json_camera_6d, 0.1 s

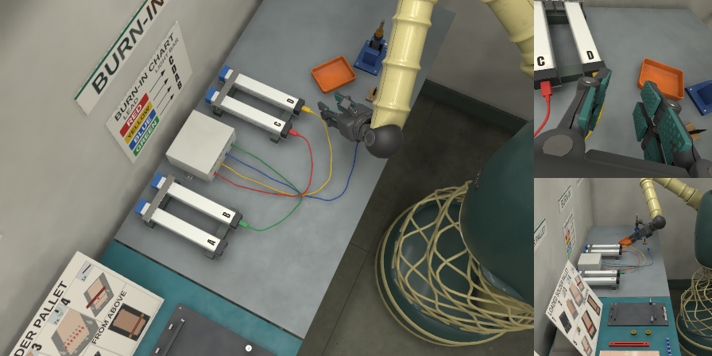R 174 -187 1341, -40 -43 81, 86 -48 17, 40. Camera 1307, -2 -35 -94
{"arm": {"position": [0.174, -0.187, 1.341], "rotation": [-0.315, -0.765, -0.561, 0.862, -0.478, 0.168], "gripper": 0.040}}

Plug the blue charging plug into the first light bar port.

{"arm": {"position": [0.192, -0.179, 1.335], "rotation": [-0.236, -0.809, -0.539, 0.931, -0.348, 0.114], "gripper": 0.040}}
